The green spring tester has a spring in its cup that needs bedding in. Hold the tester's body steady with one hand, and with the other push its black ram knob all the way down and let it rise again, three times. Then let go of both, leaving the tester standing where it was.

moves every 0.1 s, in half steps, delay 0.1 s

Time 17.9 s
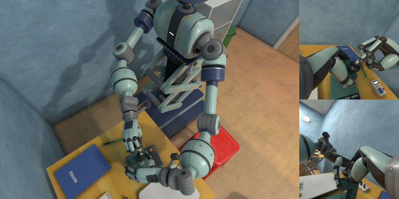C556 R499662300534564431479434428000t521544580i517547624m506544575r490540566e474649432 L496675296467565569590500543067t515490625i521408625m504408625r487408622e578670337

R507482505i499503501
R507492505i499502501
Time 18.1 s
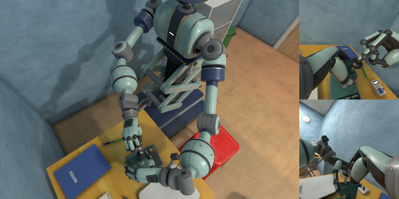C556 R499658300534564431479434428000t521544580i517546624m506544575r490540566e473647432 L496675296467565569590500543067t515490625i521408625m504408625r488408622e578670337

R507508507i500502501
R507524507i500499500
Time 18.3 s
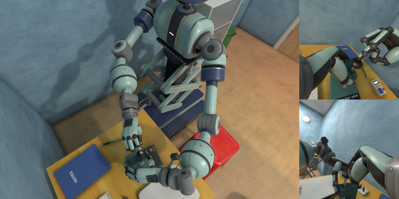C556 R499658300534564431479434428000t521544580i517548625m506544575r490540566e473646431 L496675296467565569590500543067t515490625i521408625m504408625r488408622e578670337

R507538507i500499500
R507546507
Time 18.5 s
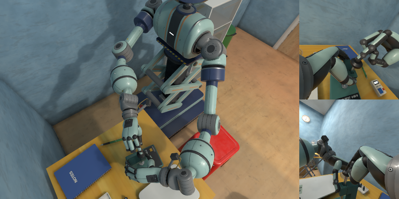C556 R499660300534564431479434428000t521544580i517549625m506544575r490540566e473648432 L496675296467565569590500543067t515490625i521408625m504408625r488408622e578670337

R507544507
R507534507 Lt502480497i499513500
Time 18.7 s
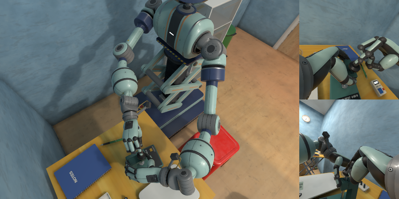C556 R499665300534564431479434428000t521544580i517549625m506544575r490540566e475651432 L496675296467565569590500543067t515490625i521408625m504408625r488408622e578670337

R505522507
R505518507
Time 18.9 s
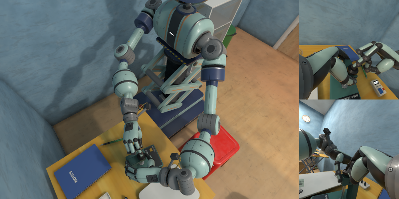C556 R499667300534564431479433429000t521544580i517549625m506544575r490540566e475653432 L496675296467565569590500543067t515490625i521408625m504408625r488408622e578670337

Ri501497499
Ri501496499
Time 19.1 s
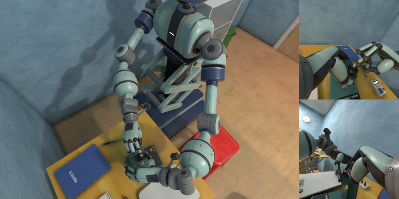C556 R499667300534563430479433429000t521544580i517550625m506544575r490540566e475653432 L496675296467565569590500543067t515490624i521408625m504408625r487408622e578670337

hold
R507508503i500495498
R507494503i500494498
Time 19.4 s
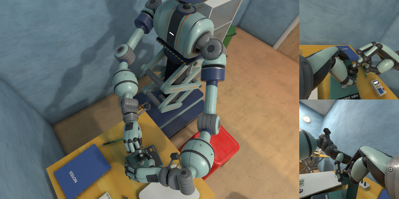C556 R499667300534563430479433429000t521544580i517551625m506544575r490540566e475653432 L496675296467565569590500543067t515490624i521408625m504408625r487408622e578670337

R505474505
R505456507i501495498e488450490
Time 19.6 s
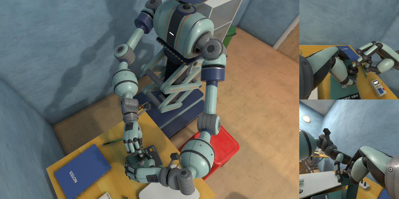C556 R499666300534564431479433429000t521544580i517549625m506544575r490540566e475652432 L496675296467565569590500543067t515490624i521408625m504408625r487408622e578670337

R507450507i501495498e489446492
R507454507e493454493
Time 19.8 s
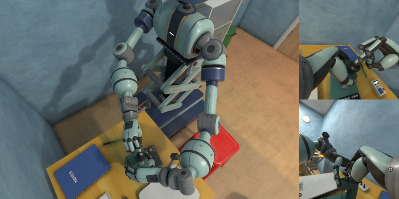C556 R499662300534564431479434428000t521544580i517548625m506544575r490540566e474648432 L496675296467565569590500543067t516490624i521408625m504408625r487408622e578670337

R507472507e497468494
Ri499503501e503482491
